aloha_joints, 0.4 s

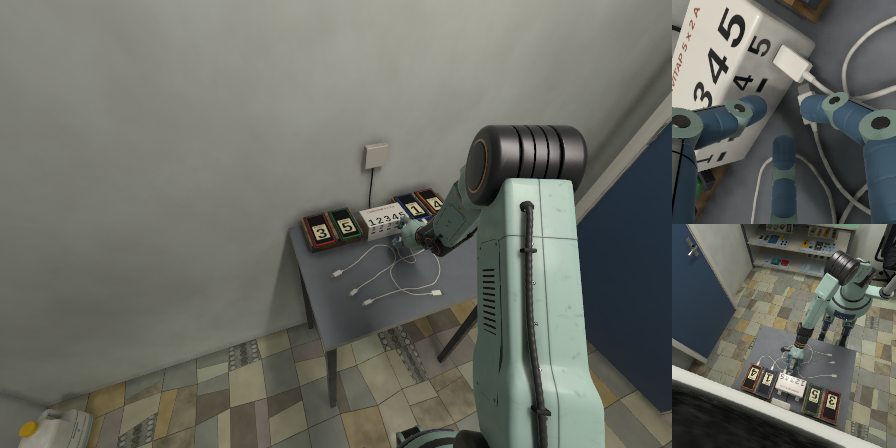R joints 27 40 111 140 29 18, 569 -233 54, 73 -7 -68, -69 -1 -73, 28, tips 0 -22 146, 19 11 147, -19 11 146. Torso joints 279. Base. Camera 50 184 713, 68 -23 -70, -32 -95 0
[0.478, 0.703, 1.937, 2.451, 0.515, 0.323, 0.20, 0.000, -0.022, 0.146, 0.019, 0.011, 0.147, -0.019, 0.011, 0.146, 0.279, 0.000, 0.000, 0.000]

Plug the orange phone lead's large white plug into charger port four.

[0.436, 0.765, 1.936, 2.700, 0.579, 0.249, 0.22, 0.000, -0.023, 0.146, 0.020, 0.012, 0.147, -0.020, 0.012, 0.146, 0.279, 0.000, 0.000, 0.000]
